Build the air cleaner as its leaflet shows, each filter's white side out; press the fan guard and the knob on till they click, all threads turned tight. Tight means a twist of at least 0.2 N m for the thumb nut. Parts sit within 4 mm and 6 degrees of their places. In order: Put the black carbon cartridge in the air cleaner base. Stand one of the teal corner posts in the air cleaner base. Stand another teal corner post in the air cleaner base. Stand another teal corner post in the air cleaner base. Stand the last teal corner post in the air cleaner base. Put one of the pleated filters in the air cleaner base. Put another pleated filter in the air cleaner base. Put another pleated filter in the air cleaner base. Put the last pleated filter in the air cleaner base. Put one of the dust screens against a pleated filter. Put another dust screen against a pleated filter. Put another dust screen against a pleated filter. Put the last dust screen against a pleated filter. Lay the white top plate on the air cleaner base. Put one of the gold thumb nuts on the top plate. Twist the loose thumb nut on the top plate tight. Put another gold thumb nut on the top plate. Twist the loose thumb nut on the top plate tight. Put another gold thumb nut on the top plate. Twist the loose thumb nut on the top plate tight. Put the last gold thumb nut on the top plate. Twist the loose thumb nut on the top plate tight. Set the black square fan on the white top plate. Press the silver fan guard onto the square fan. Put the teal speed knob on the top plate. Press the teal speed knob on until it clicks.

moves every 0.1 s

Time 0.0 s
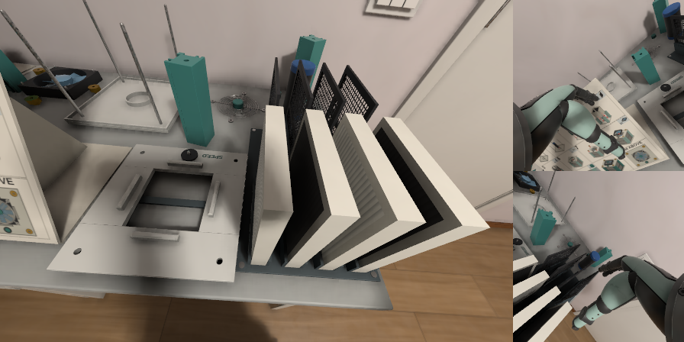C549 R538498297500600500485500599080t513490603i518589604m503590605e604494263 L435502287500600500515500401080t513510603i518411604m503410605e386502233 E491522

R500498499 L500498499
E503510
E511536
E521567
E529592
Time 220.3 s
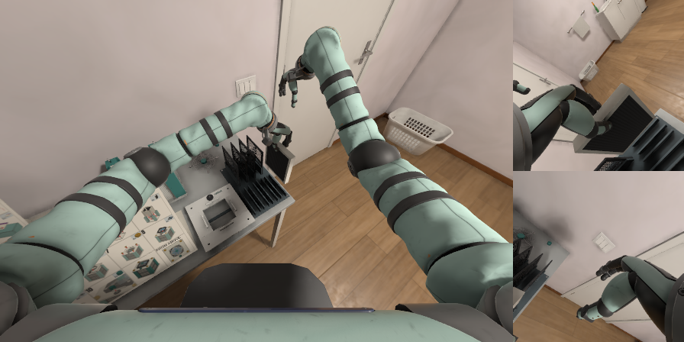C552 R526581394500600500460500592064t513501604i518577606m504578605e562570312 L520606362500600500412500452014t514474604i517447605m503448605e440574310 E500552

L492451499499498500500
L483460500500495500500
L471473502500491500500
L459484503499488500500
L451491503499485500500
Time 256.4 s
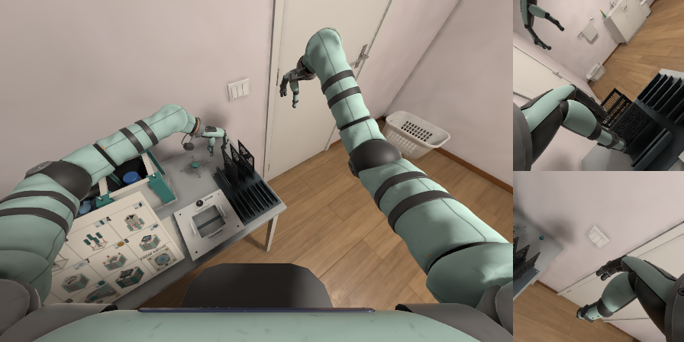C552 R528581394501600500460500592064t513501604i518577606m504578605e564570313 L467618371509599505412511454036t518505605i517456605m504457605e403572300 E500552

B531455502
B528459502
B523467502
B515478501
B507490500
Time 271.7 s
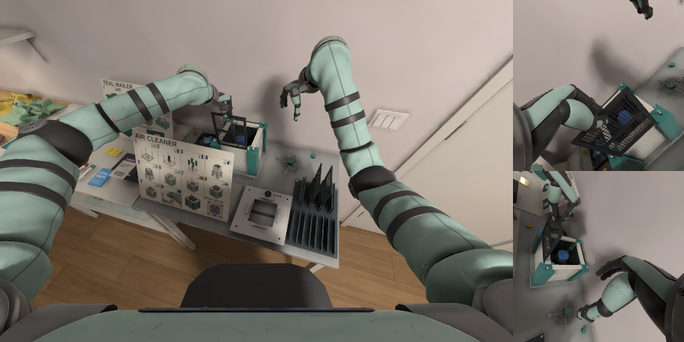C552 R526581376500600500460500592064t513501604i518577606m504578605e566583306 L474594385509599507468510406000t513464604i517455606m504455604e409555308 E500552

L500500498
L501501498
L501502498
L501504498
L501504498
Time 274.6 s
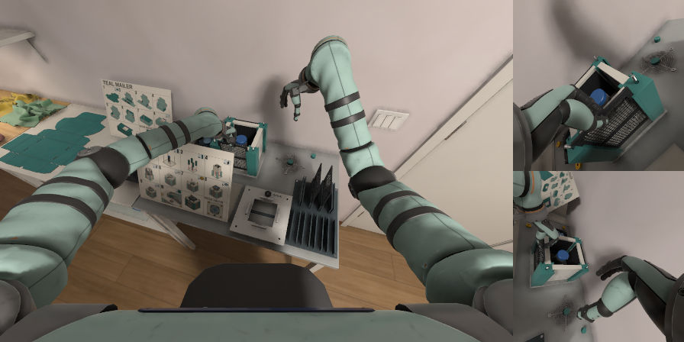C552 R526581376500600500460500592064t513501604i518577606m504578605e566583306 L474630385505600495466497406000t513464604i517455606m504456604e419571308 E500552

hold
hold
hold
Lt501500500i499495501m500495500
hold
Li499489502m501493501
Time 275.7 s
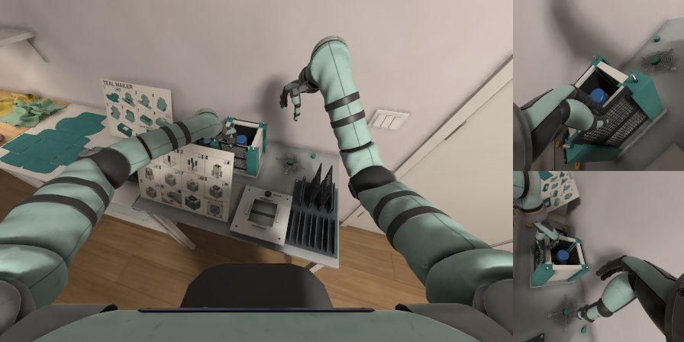C552 R526581376500600500460500592064t513501604i518577606m504578605e566583306 L475630385505600495466497406014t513465604i515436609m505440606e419571308 E500552

Li500491500m501492501
Li500491499m501492500
Lt500499500i500490499m502492500
Li500491499m502492500
Li500492499m500491500
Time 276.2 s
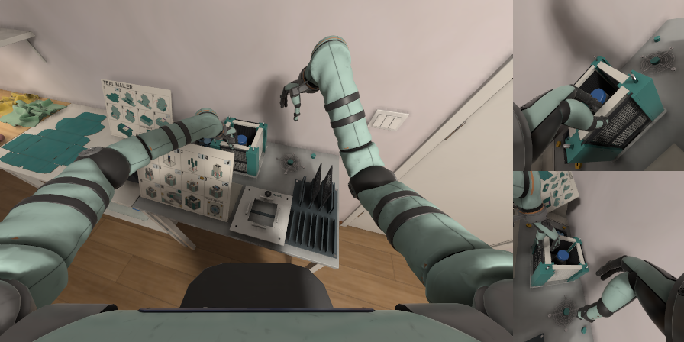C552 R526581376500600500460500592064t513501604i518577606m504578605e566583306 L475630385505600495466497406026t513464604i515424608m506428607e419571308 E500552

L500500499499500500500i500492499m499491500
L500501499498500501500i501495499m498491499
L501504499497500502500i502495499m498492499
L500507499496501502500i502496499m499493499
L501508499495501502500i501497499m499496499
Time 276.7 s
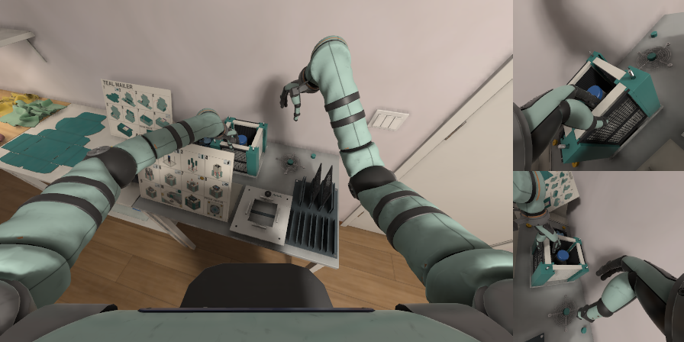C552 R526581376500600500460500592064t513501604i518577606m504578605e566583306 L474633385503599489465491407036t513465604i517416606m504416606e422572309 E500552

L501509499494500502500t501500500i500497499
L500507499496500501500i500496499
L500503499498500501500t501500500
L500500497
L499497496i500499500
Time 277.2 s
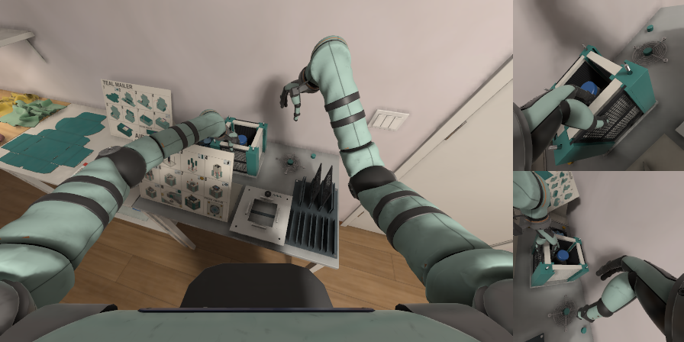C552 R526581376500600500460500592064t513501604i518577606m504578605e566583306 L474636385501599484466485407038t514465604i517413605m503415605e427573310 E500552

L498489495t499500500
L499481495
L500479496i500501500e494488503
L500482498
L500489498i500501500
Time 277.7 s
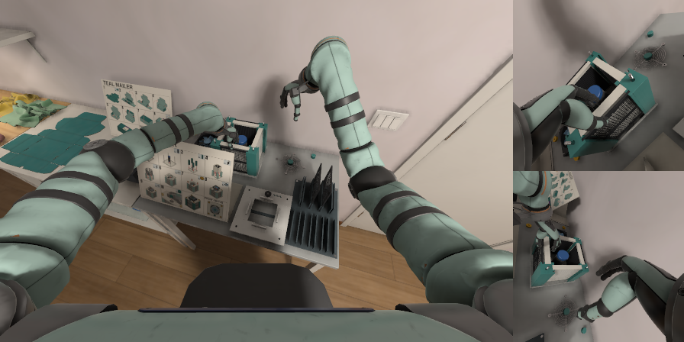C552 R526581376500600500460500592064t513501604i518577606m504578605e566583306 L474629384501599484466485407038t513465604i517414605m503415605e423568310 E500552

hold
L500497499
hold
Rt500502500m500498500
R503501497500498500500t500508500i500495500m500493500 L500494498
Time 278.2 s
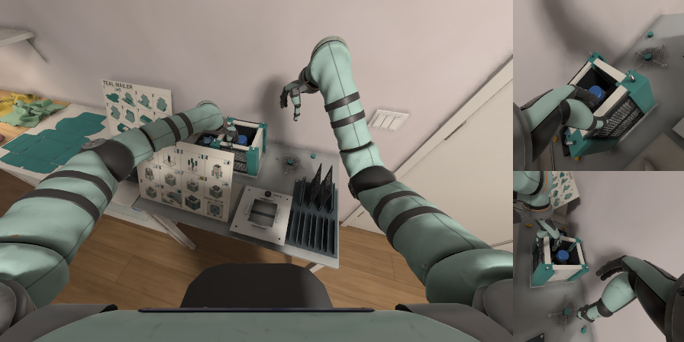C552 R526582376500600500460500591062t513502604i518577606m504577605e566583306 L474628384501599484466485407038t513465604i517415605m503415605e422568310 E500552

R507504494501496500500t500513500i500490500m500488500 L500488498
R513511490501492501500t500512500i500490500m500488500 L498479497
R520518486501488501500t500511500i500490500m500488500 L494470495
R525523482501485501500t500510500i500489500m500488500 L487464490
R528526480501482501500t500509500i500488500m500495500 L478460486
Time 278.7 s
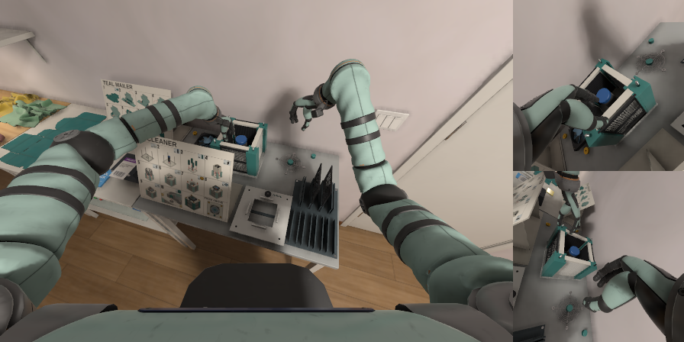C552 R536591369499600503441497581027t513519605i518561606m504558606e574591300 L470614381501599485466486407038t513465604i517414605m503415605e415562310 E500552

R530527480501481501500t500503500i500493500m500495500 L470462481499500500500
R530528480501481502500t500503500i500495500e518519477 L465465478
R529528480500481502500t500502499i500496499m500498499e515517478 L462467477
R529528480500482501500t500501500i500499500m500499500e515513480 L462469477
R530528480501482501500t500502499i500498499m500498499e515510481 L467475480
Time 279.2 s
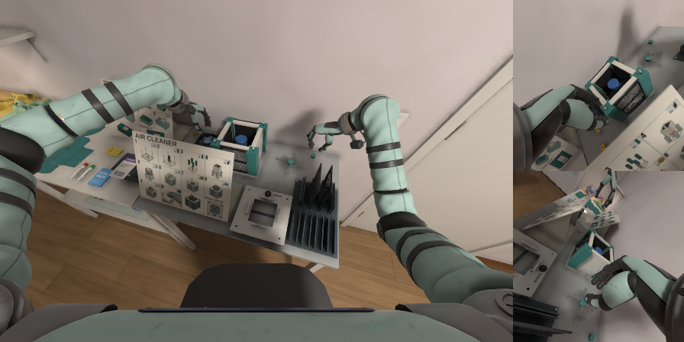C552 R553607359495600504417494555018t513523604i518553606m504555605e585601287 L451596370501599485466486407038t513465604i517414605m503415605e395551300 E500552

R530528480501481502500t501509498i500494498m500496499e513508482 L475482485
R530528481500481502500t500499500i500501500m499500500e513505485 L483490490
R530528481500482502500t500499501m500501501e512503487 L491497494
R527527483500484501500e509502490
R522525486500487501500
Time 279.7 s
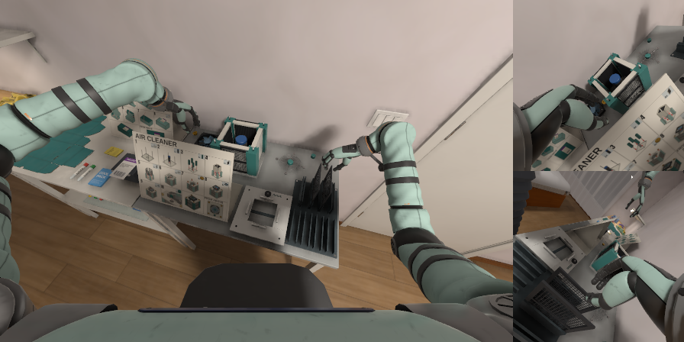C552 R567622350490599503404490527016t513525604i518554605m503554605e591605278 L444593366501599484466485407038t513465604i517414605m503415605e388548295 E500552

R514520490500491500500
R507512494500495500500 L499498498
R503505496 L499498498
hold
hold
hold
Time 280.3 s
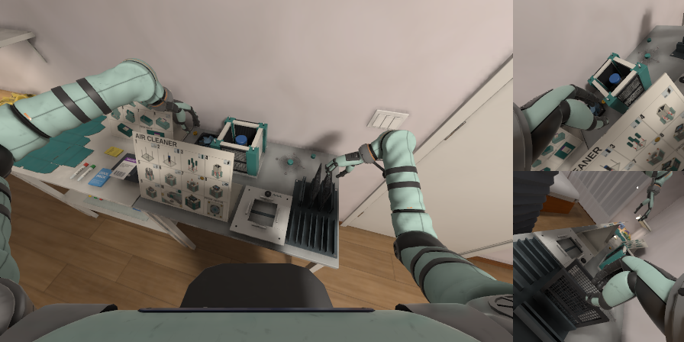C552 R571629348489599502402489518017t513525604i518554605m504554606e593606276 L444593366501599483466485407038t513465604i517414605m503415605e388548295 E500552

hold
hold
R500499499
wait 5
R499498500
hold
hold
R500503499500499499500
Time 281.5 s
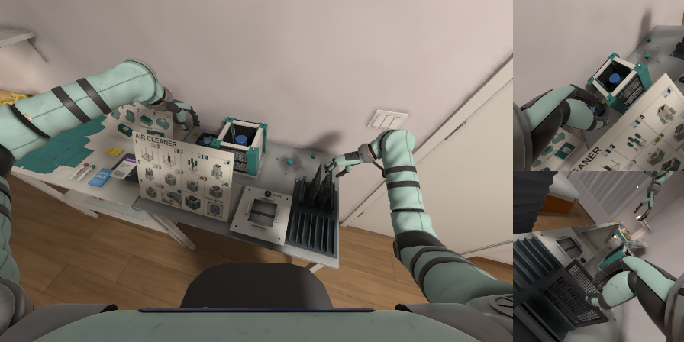C552 R571629348490599502402490518017t513525604i518554605m504554606e592606276 L444593366501599483466485407038t513465604i517414605m503415605e388548295 E500552

R500508500
R500513500
R500516500
R500513499
R500508499
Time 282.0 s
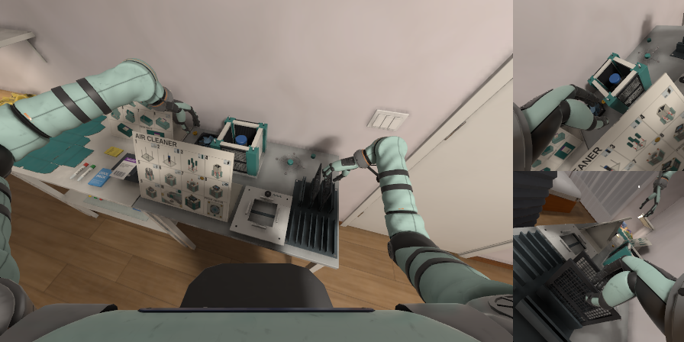C552 R571637348490600502402490517017t513525604i518554605m504554606e590607276 L444593366501599483466485407038t513465604i517414605m503415605e388548295 E500552

R500503499
hold
hold
Rt500505500i500495500m500494500
hold
Rt500505500i500494500m500494500
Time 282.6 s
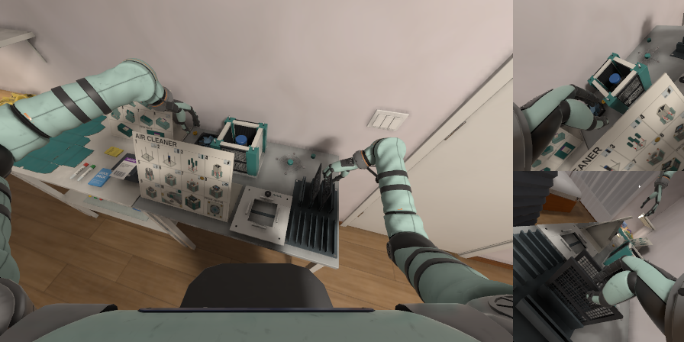C552 R571637348490600502402490517008t513529605i518550606m504549606e589607276 L444593366501599483466485407038t513465604i517414605m503415605e388548295 E500552

Rt500505500i500494500m500494500
Rt500504500i500494500m500494500
Rt500505500i500494500
Rt500503500m500499499
Rt500508497i500494497m500497498
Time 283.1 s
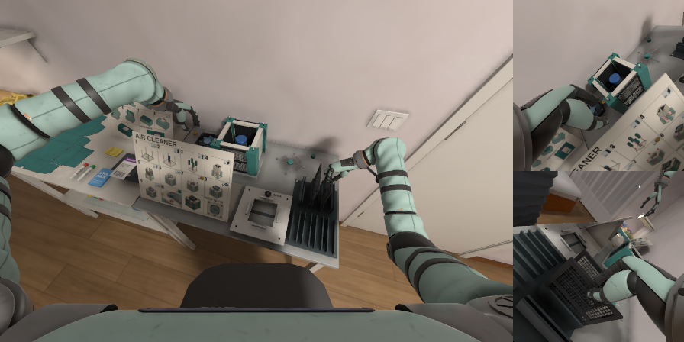C552 R571637348490600502402490517000t513532605i518544606m504544606e589607276 L444593366501599483466485407038t513465604i517414605m503415605e388548295 E500552

Rt501515493i499490495m500495497
Rt502520490i499487493m500493496
Rt502519491
Rt502518492
Rt500518492i494492497m501496498
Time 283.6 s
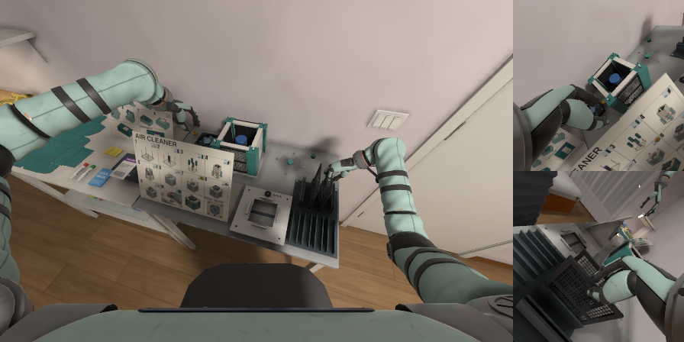C552 R571637348490600502402490518000t515533604i523542605m503541604e589607276 L444593366501599483466485407038t513465604i517414605m503415605e388548295 E500552

Rt498519492
Rt497519491
Rt498518492m501494497
hold
hold
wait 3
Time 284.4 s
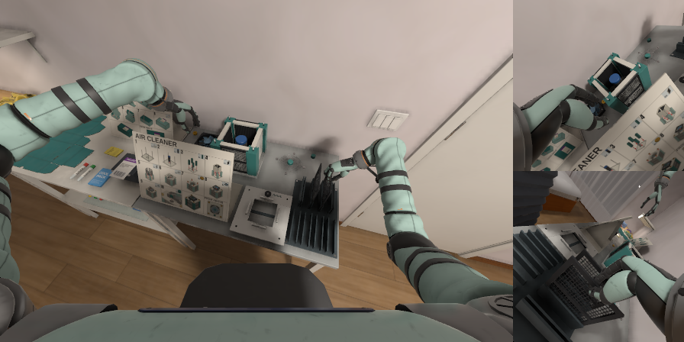C552 R571637348490600502402490517000t513535604i518544606m503543605e589607276 L444593366501599483466485407038t513465604i517414605m503415605e388548295 E500552

R500492499
R500482499e503497504
R500468499e508492506
R501457499e515486508
R505452502500502500500e519481511
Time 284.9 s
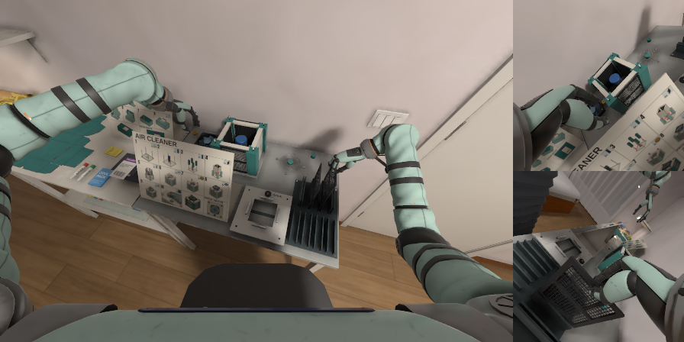C552 R571625348491600502402490517000t513535604i518544606m503543605e594604277 L444593366501599483466485407038t513465604i517414605m503415605e388548295 E500552

R510452507499505500500e519478513
R518456514499510500500e516476515
R526460520500515501500e512476515
R530463523500517501500
R532464524500518500500
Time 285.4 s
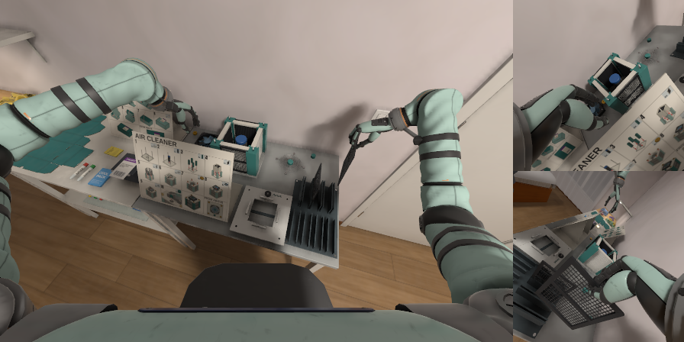C552 R582602357491600503408490538000t513535603i518544606m503543605e602591285 L444593366501599483466485407038t513465604i517414605m503415605e388548295 E500552

R533465525501518500500
R532465525501518500500
R530466523501518499500
R527469521501516499500
R520477515501512499500
